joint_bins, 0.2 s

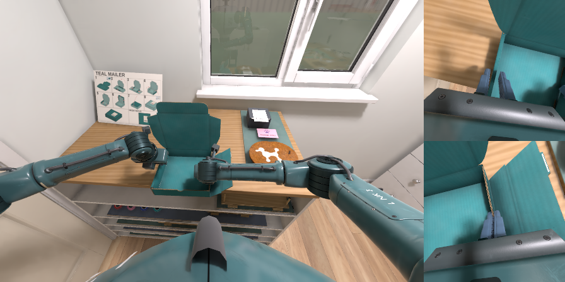R joints 60 13 -94 89 24 -78 91, 504 -2 876, 58 -4 -81, -6 -100 1, 2. L joints 59 47 -77 105 43 -75 59, 512 213 931, 43 6 -90, -3 -100 -8, 20. Torso joints 489. Base. Camera 111 -1 1422, 73 -1 -68, -1 -100 0

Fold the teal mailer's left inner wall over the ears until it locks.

128 128 128 128 128 128 128 1 128 128 128 128 128 128 128 0 128 128 128 128
